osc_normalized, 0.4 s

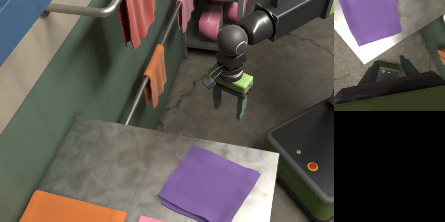R 715 57 1044, -1 0 -100, 43 -91 0, 62. Camera 1143 637 1914, -24 -59 -77, -87 48 -9

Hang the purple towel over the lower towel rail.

[0.022, 0.038, -0.001, 0.000, -0.003, 0.009, -0.07]
